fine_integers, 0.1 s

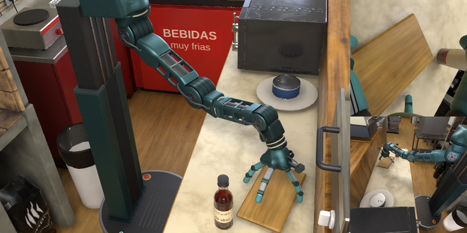R 616 -396 43, -14 -54 -83, -94 -19 28, 148, tips 0 -101 141, 88 51 142, -87 50 142. Camera 655 -1253 1035, -27 74 -62, 96 28 -8
61628,-39595,4326,20508,-15541,3027,14780,0,-10110,14146,8766,5061,14166,-8741,5047,14159

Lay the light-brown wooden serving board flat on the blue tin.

61667,-39568,3731,20524,-15533,3078,14780,0,-10092,14108,8764,5118,14087,-8755,5112,14090
